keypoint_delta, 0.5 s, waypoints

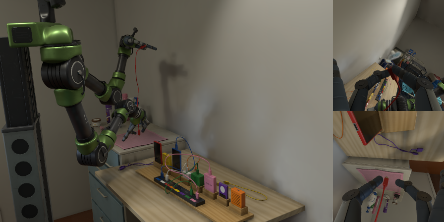R -173 539 1861, -4 85 53, -85 25 -47, 66, tips 0 -21 145, 12 103 128, -12 22 146. L -124 84 1954, 71 16 -69, -59 -39 -70, 51, tips 0 15 143, 12 -104 128, -12 -2 142. Base. Camera 748, -1 23 97, 100 5 0

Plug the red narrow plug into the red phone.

R501508536489503499499498498t500500500i500500500m500500500 L500500500509506511491494490t500491496i500500500m500513493
